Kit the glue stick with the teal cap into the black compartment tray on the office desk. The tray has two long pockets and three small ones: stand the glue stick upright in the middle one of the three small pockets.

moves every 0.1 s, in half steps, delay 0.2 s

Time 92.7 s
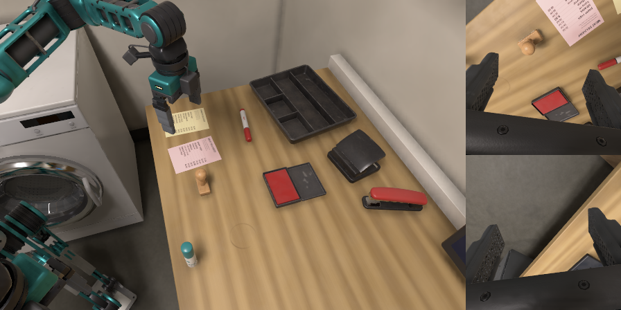C552 R432622270500600500548500588094e386578214 L466625375500600500548500588094e407581417

hold
L498504493499514496500
L497510484495534490500
L494516471493560483500
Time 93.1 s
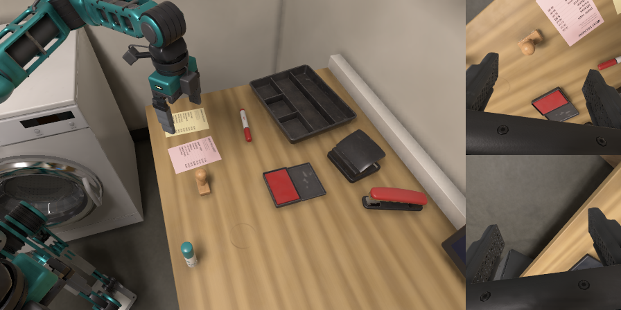C552 R432622270500600500548500588094e386578214 L466625375501600500549500587094e407581417

L492522458493584475500
L489528448497596470500
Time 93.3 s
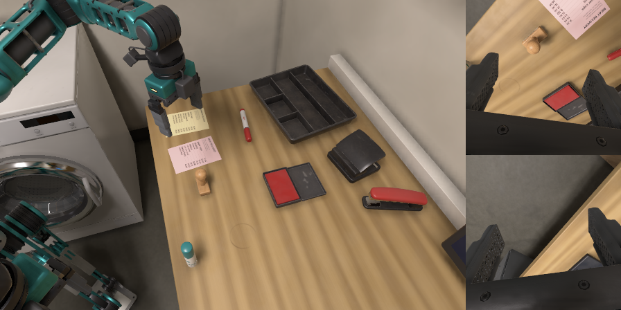C552 R432622270500600500548500588094e386578214 L466627372505600497563499578094e405579418

L486532443501600465500
L487534440502600461500
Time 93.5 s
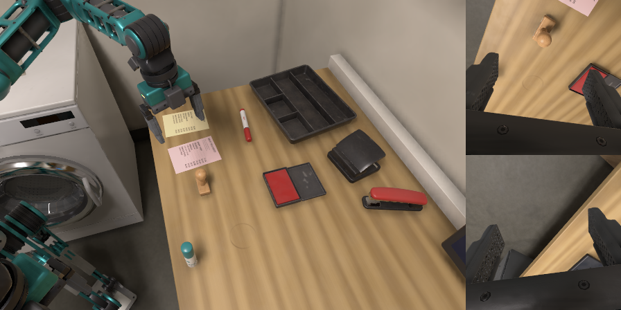C552 R432622270500600500548500588094e386578214 L465629367514599492585492552094e402577418

L487534440504600459500
L490532438509598457500
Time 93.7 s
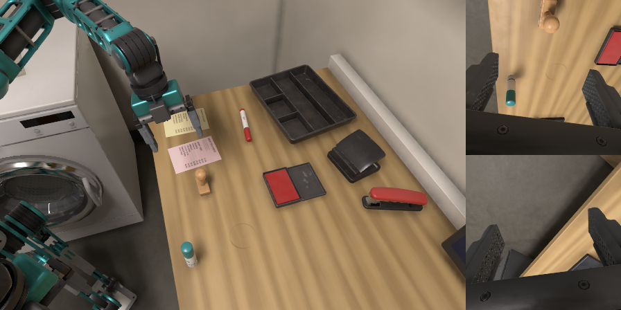C552 R432622270500600500548500588094e386578214 L463633361523596485596479517094e398575419

L492532439513594452500
L492534439516592448500
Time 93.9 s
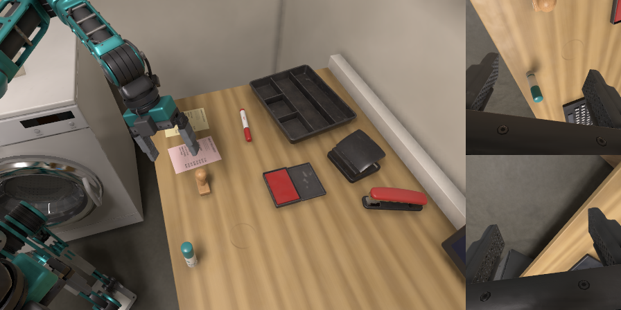C552 R432622270500600500548500588094e386578214 L462638352533591475587460471094e396574420

L494534439519590447500
L496532438522586444500
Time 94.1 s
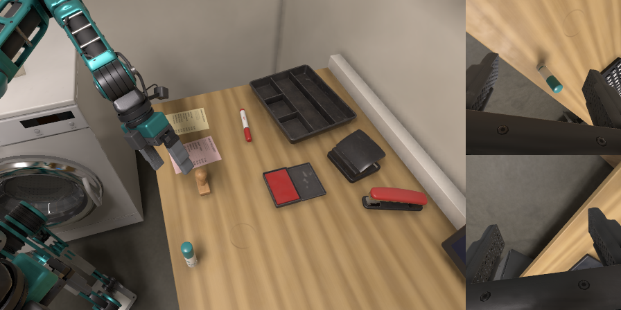C552 R432622270500600500548500588094e386578214 L461641347539587470570451448094e396574420

L498532439523582440500
L500532439524578436500
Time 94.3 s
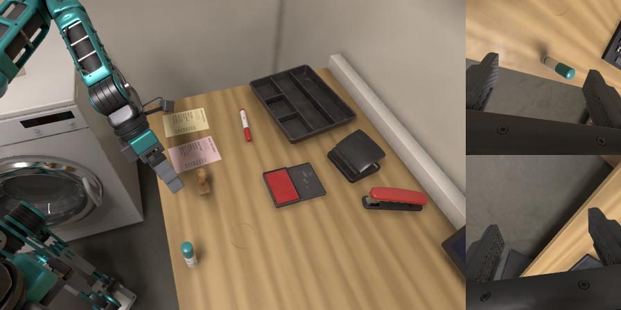C552 R432622270500600500548500588094e386578214 L461644340545581462537444426094e397575420

L502532440525574432500
L505528445526570429500
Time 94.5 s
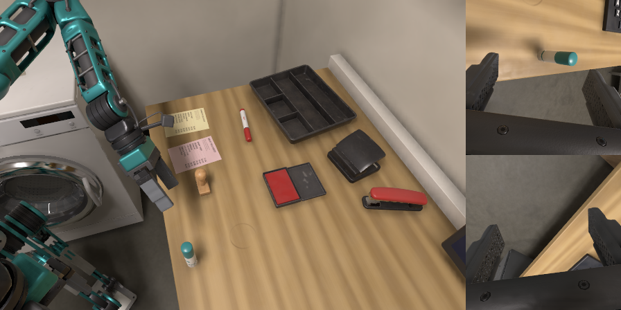C552 R432622270500600500548500588094e386578214 L460649332551571452489450414094e403580419

L508522454526564429500
L507516464523552438500
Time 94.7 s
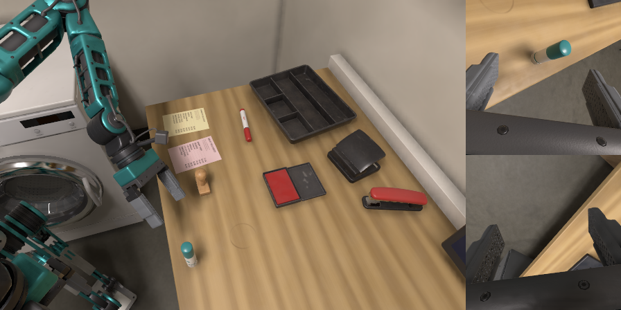C552 R432622270500600500548500588094e386578214 L460652327554565446463461416094e405583418

L508510475519538452500
L504504487511522470500
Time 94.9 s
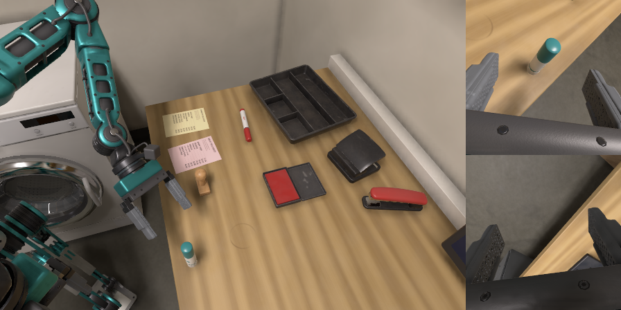C552 R432622270500600500548500588094e386578214 L461654322556556439437482425094e408587417

L502502494
hold
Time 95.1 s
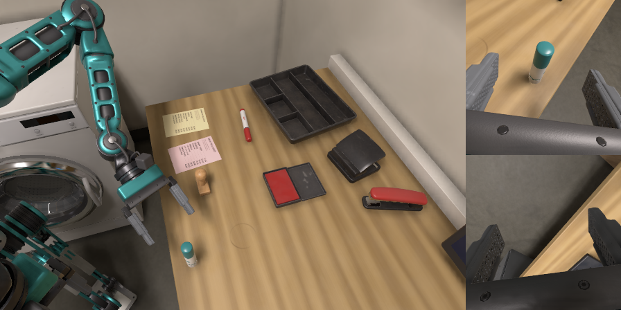C552 R432622270500600500548500588094e386578214 L462655320557551436426498433094e410590416

hold
hold
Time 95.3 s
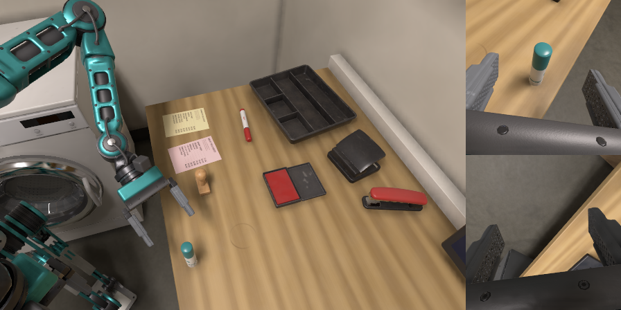C552 R432622270500600500548500588094e386578214 L462655319557550435425500434094e411591416

hold
L514510488500500500488
L527522475500500500468
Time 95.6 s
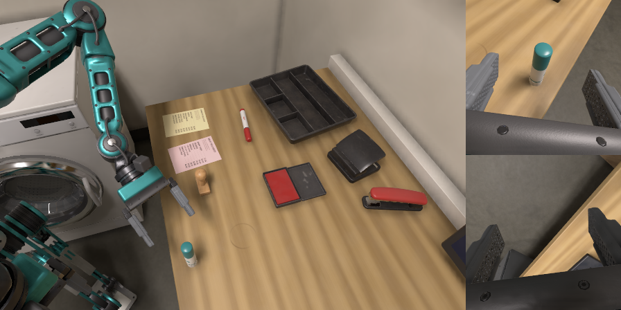C552 R432622270500600500548500588094e386578214 L462655319557550435425500434094e411591416

L534532465
L537534461501500498466
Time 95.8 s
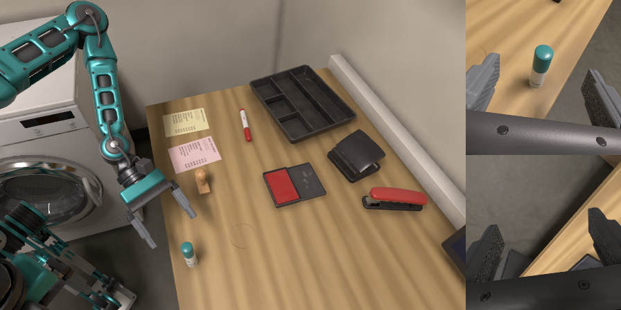C552 R432622270500600500548500588094e386578214 L464657318557550435425500434087e412592415

L532532464
L526528470500500500477
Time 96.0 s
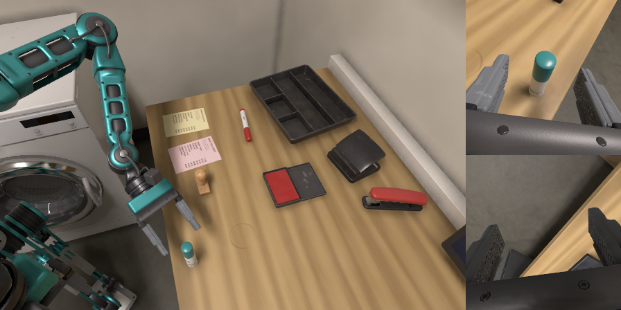C552 R432622270500600500548500588094e386578214 L468661313557550435425500434069e416598413

L519520479
L513514485e515512484
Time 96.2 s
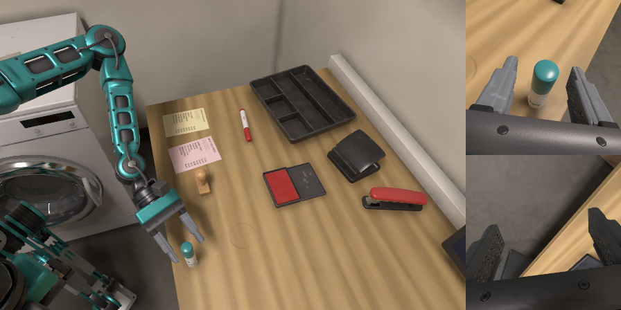C552 R432622270500600500548500588094e386578214 L471664310557550435425500434051e420603409

L507508492
hold
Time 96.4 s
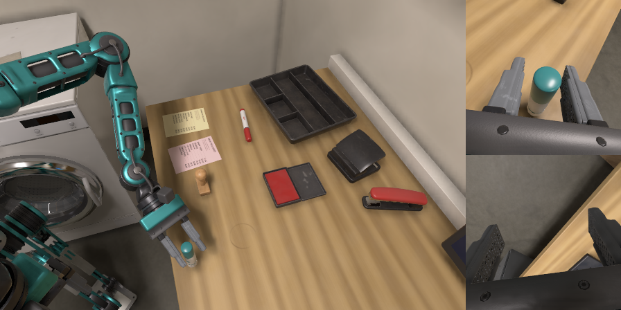C552 R432622270500600500548500588094e386578214 L473666307557550435425500434042e422606407

hold
L499500502500500500477
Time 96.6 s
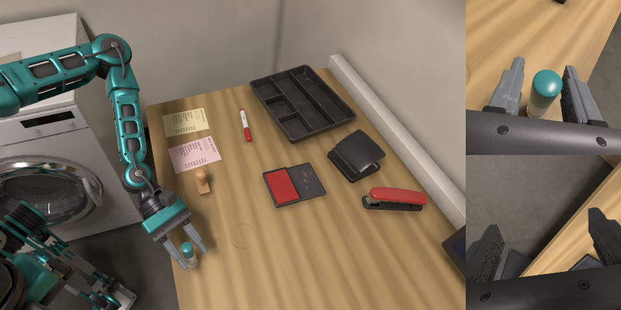C552 R432622270500600500548500588094e386577214 L474667307557550435425500434042e423607406

hold
L500500500
hold
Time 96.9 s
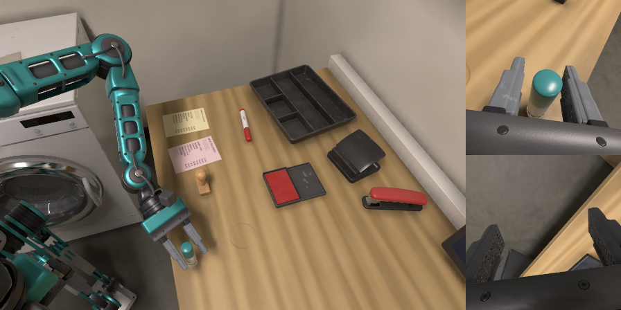C552 R432622270500600500548500588094e386577214 L474667307557550435425500434042e423607406

hold
hold
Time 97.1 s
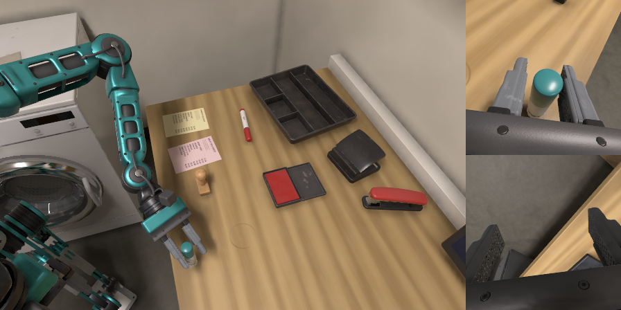C552 R432622270500600500548500588094e386578214 L474667307557550435425500434032e423607406

hold
hold
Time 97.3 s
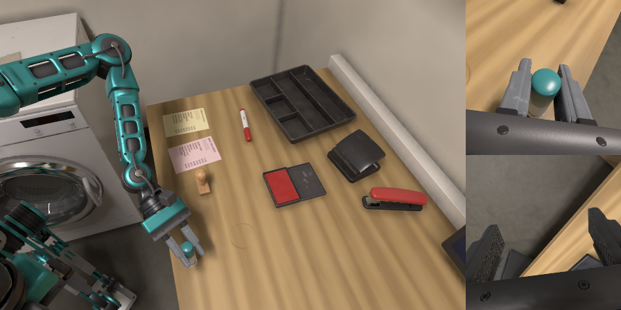C552 R432622270500600500548500588094e386577214 L474667307557550435425500434028e423607406

L501476503500500500505
L503450509500498500500
L514432529500494500500
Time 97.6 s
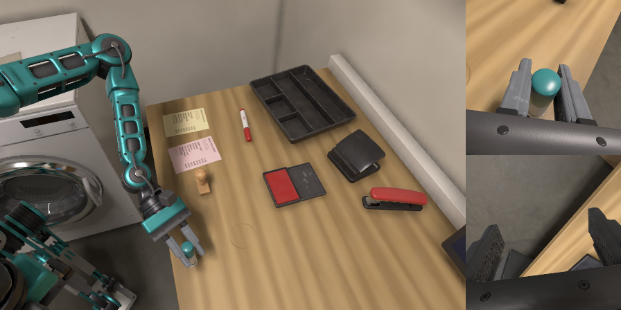C552 R432622270500600500548500588094e386577214 L474666307557550435425500434028e423607406

L525428554500488500500
L535440576500480500500
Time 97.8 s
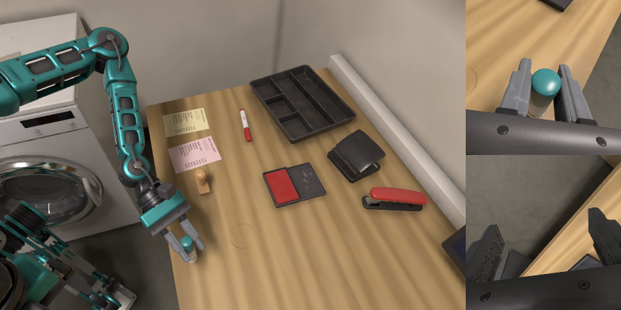C552 R432622270500600500548500588094e386577214 L474660309558550436426500433028e422604407

L543458591500474500500
L547472598500470500500
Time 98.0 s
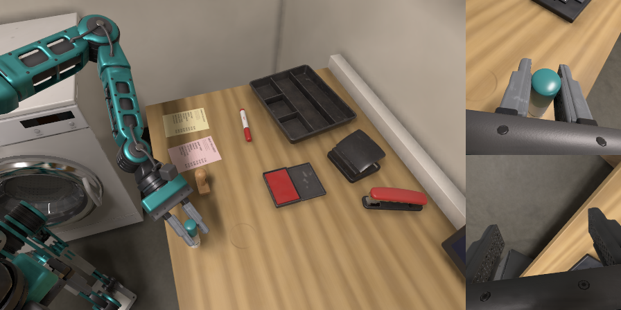C552 R432622270500600500548500588094e386577214 L478652316562550439430500429028e418598411

L548482603500466500500
L549490605500466500500
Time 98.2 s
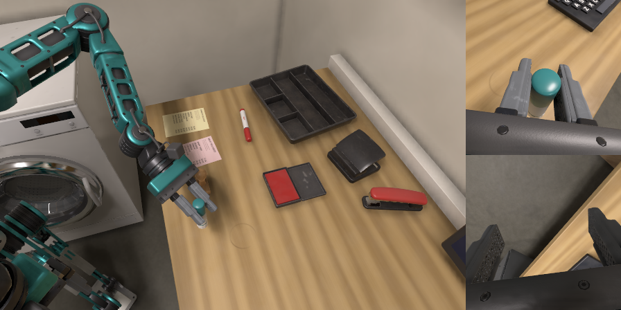C552 R432622270500600500548500588094e386578214 L484647329569550448440500420028e411591416

L549494605500466500500
L547496605500466500500e476490511
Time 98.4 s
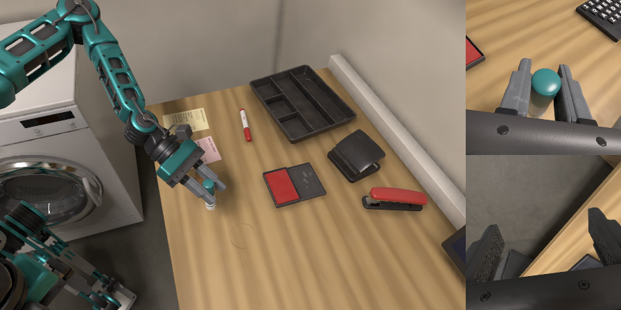C552 R432622270500600500548500588094e386578214 L488646338574550455448500414028e409589417

L545498606501466498500
L544498606501466498500
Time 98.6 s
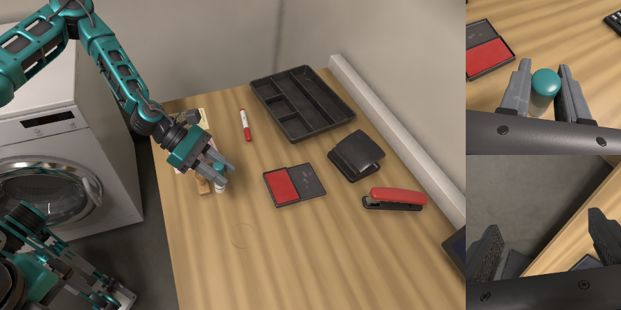C552 R432622270500600500548500588094e386578214 L493646349579550465460500408028e406587418

L545502606500466500500
L545502604500468500500
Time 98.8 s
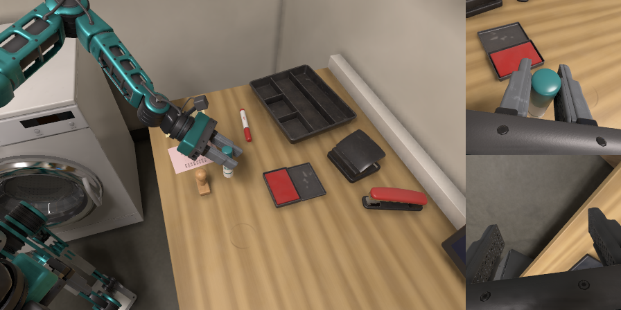C552 R432622270500600500548500588094e386578214 L499645364584550478475500403028e403586419

L545502606502468501500
L543504605502466501500
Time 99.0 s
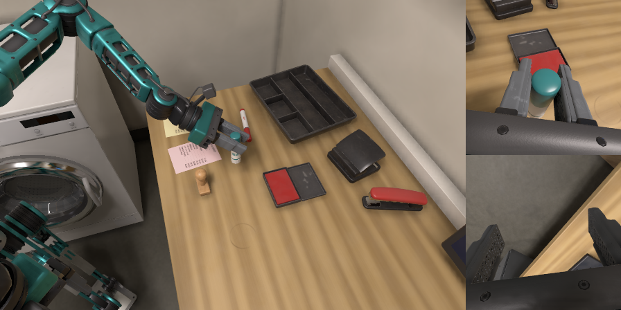C552 R432622270500600500548500588094e386578214 L503646373586550486484500401028e403586419

L543506605500466500500
L543504604500466500500
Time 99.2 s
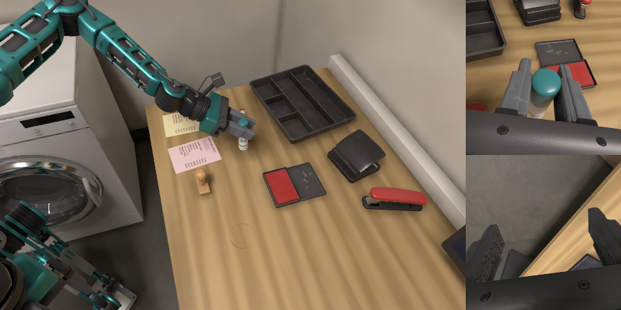C552 R432622270500600500548500588094e386578214 L508646385587550497496500400028e403585419

L541506605500466500500
L541508605500466500500
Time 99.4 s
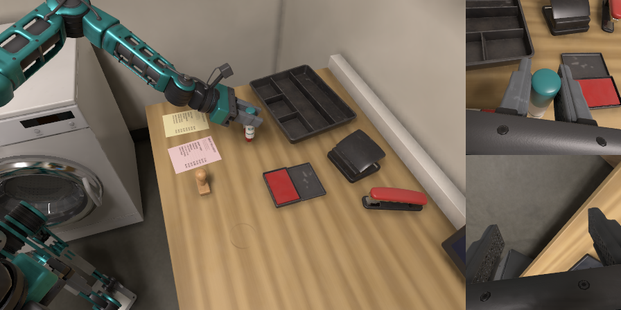C552 R432622270500600500548500588094e386578214 L514647399586550511513500401028e406587418

L541508603500468500500
L538508600502468501500
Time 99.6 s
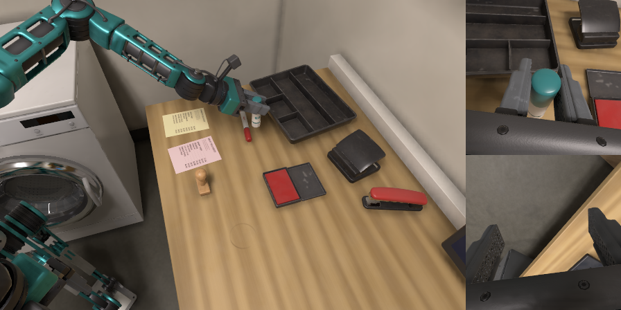C552 R432622270500600500548500588094e386578214 L517647408584550519522500402028e407588418

L534508592502472501500
L526508571500478500500
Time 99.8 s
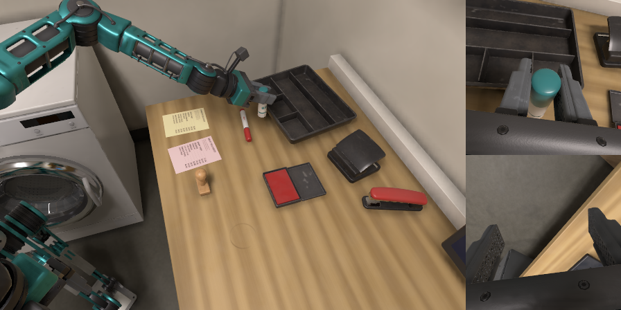C552 R432622270500600500548500588094e386578214 L522648419581550529534500406028e410590416

L519504548500484500500
L510500522
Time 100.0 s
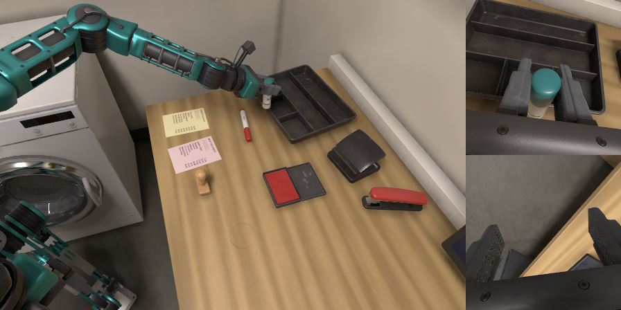C552 R432622270500600500548500588094e386578214 L525649429578550538543500410028e414593414

hold
L500500500501500498500
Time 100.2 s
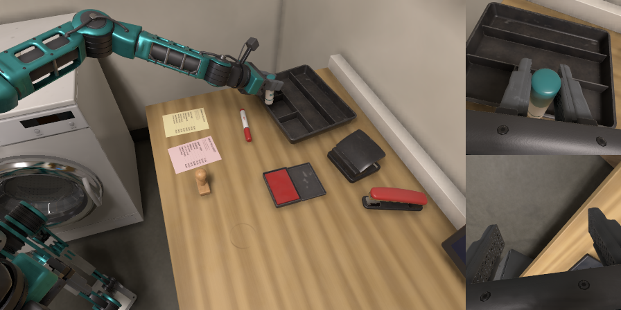C552 R432622270500600500548500588094e386578214 L527650434576551542548500412028e417596412

hold
hold
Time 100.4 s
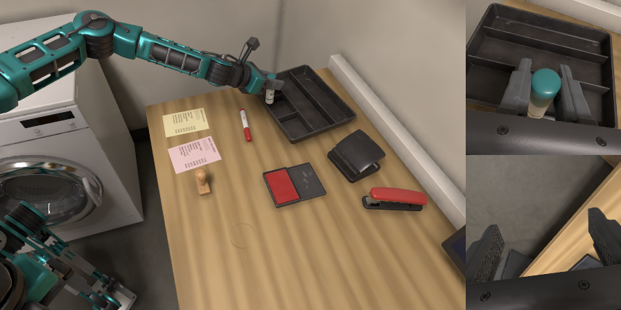C552 R432622270500600500548500588094e386578214 L527650434576550542548500412028e417596412

L518500510
L538504520
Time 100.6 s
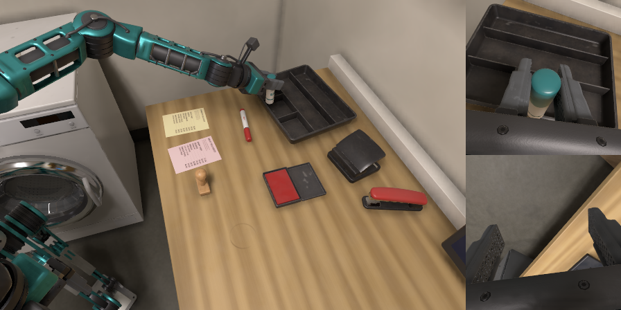C552 R432622270500600500548500588094e386578214 L527650434576550542548500412028e417596412

L545522522e547532462
L540538521
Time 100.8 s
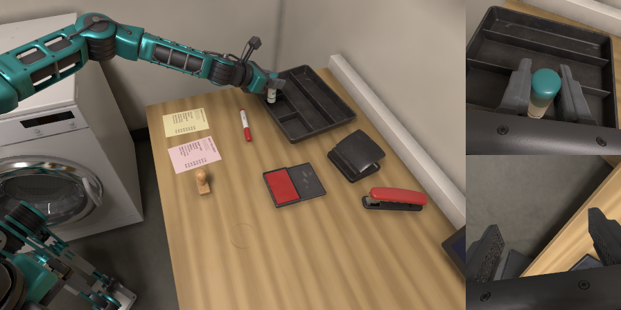C552 R432622270500600500548500588094e386578214 L531650436576550542548500412028e420599410

L526544512
L509548505
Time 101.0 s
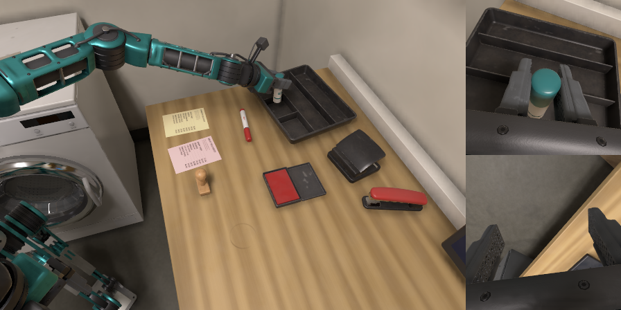C552 R432622270500600500548500588094e386578214 L535653438576550542548500412028e423601407

L504542501
L500536500
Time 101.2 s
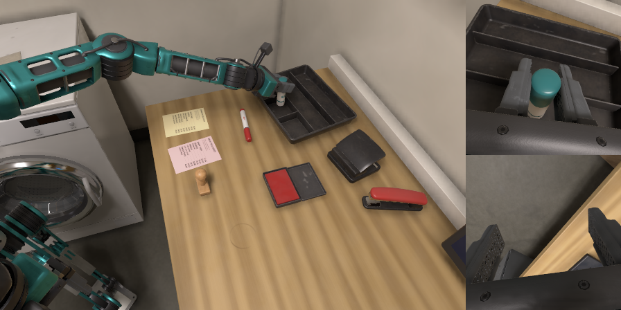C552 R432622270500600500548500588094e386578214 L537658439576550542548500412028e427605403

L500528500
L500518500
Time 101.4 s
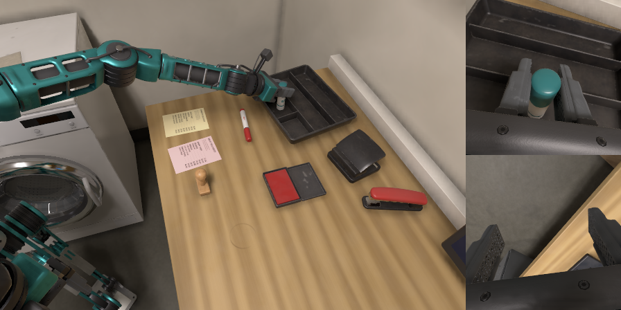C552 R432622270500600500548500588094e386578214 L537663439576550542548500412028e429608400

L500508500
hold
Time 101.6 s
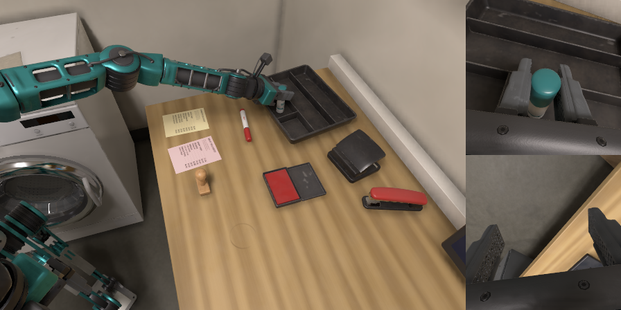C552 R432622270500600500548500588094e386578214 L537666439576550542548500412028e430610398

hold
L500502500499500502518
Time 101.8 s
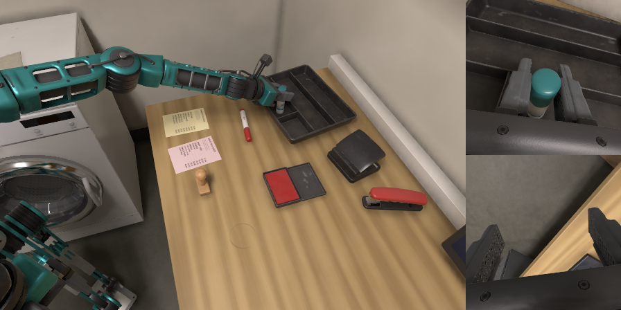C552 R432622270500600500548500588094e386578214 L537666439576550542548500412028e430610398

hold
hold
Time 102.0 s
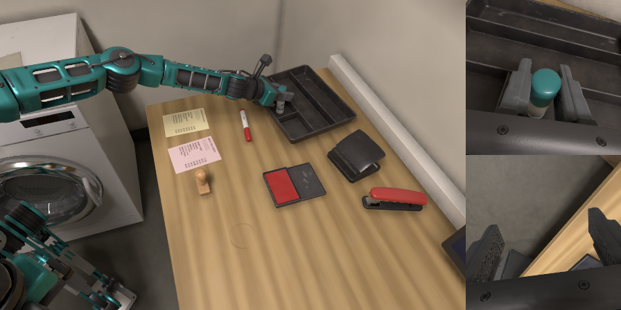C552 R432622270500600500548500588094e386578214 L537666439576550542548500412028e430610398

hold
hold
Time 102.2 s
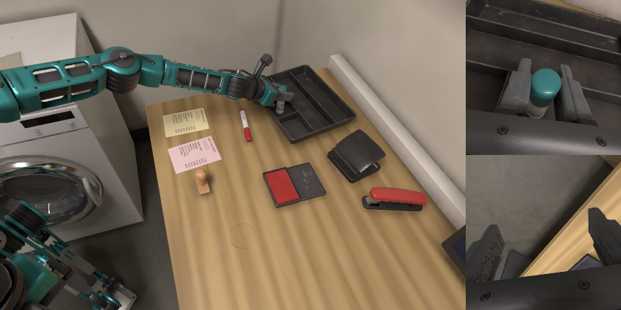C552 R432622270500600500548500588094e386578214 L537666439576550542548500412038e430610398

hold
L498496499500500500540
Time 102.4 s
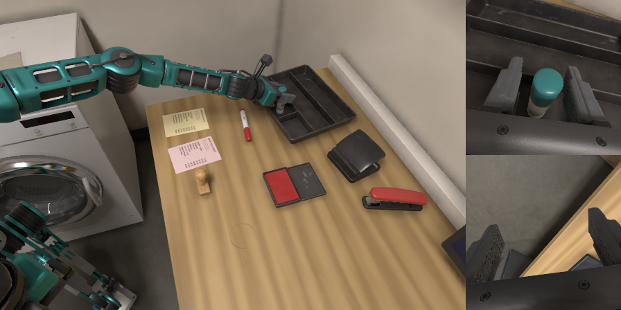C552 R432622270500600500548500588094e386578214 L537666439576550542548500412046e430610398

L493484496500500500540
L483470493500500500539
